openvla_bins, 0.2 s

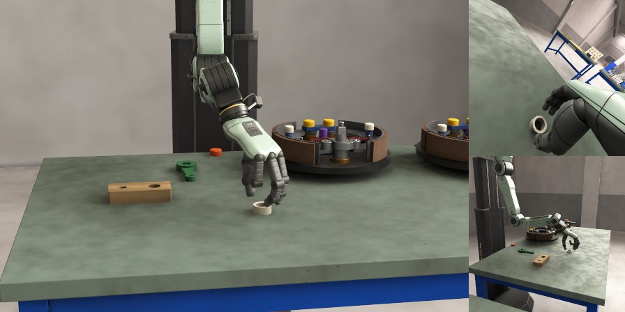R 59 80 1580, 0 97 26, 61 21 -76, 52, tips 19 21 148, 31 92 150, 8 92 149, -13 48 80. Base. Camera 1349, 0 -97 -26

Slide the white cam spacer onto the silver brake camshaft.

128 137 130 128 128 128 117 128 128 128 128 128 128 128 128 128 128 128 128 128 128 128
